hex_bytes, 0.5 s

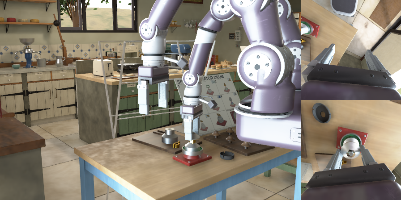R 159 375 1180, 1 100 -1, -50 0 -87, 57. L 9 204 921, 0 100 0, -55 0 -84, 94. Base. Camera 1315, 0 20 98, 100 1 0

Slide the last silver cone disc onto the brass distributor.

80380097480080080080B800800800800800800000800800800
